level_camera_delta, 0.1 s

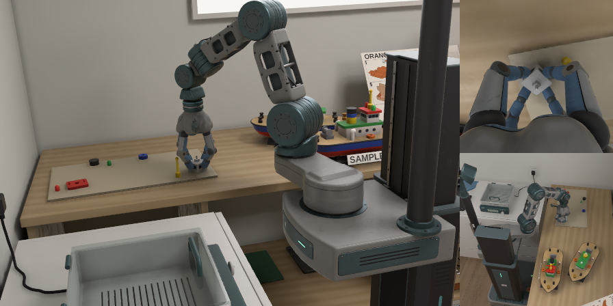R -122 517 1446, 0 100 0, -78 0 63, 39, tips 0 -29 156, 29 0 157, 0 29 157, -29 0 156. Base. Camera 557, -1 32 95, 100 4 0

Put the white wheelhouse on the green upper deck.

R506482504500502500485t500508496i486500494m500485493r512500495 B500500500
